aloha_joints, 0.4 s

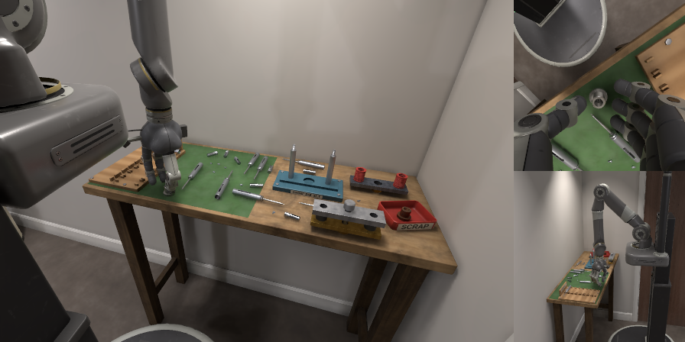R joints 8 41 3 142 -30 -3 -21, 358 -9 867, -1 6 -100, 69 72 4, 36, tips 0 -31 176, 30 29 178, 0 29 178, -30 29 178. Torso joints 887. Base. Camera -189 -354 1254, 85 14 -51, 18 -98 2
[0.148, 0.721, 0.059, 2.477, -0.525, -0.048, -0.364, 0.24, 0.000, -0.031, 0.176, 0.030, 0.029, 0.178, 0.000, 0.029, 0.178, -0.030, 0.029, 0.178, 0.887, 0.000, 0.000, 0.000]

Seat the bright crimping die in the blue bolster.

[0.119, 0.764, 0.030, 2.461, -0.508, -0.089, -0.354, 0.18, 0.000, -0.027, 0.176, 0.030, 0.025, 0.178, 0.000, 0.024, 0.178, -0.030, 0.025, 0.178, 0.887, 0.000, 0.000, 0.000]
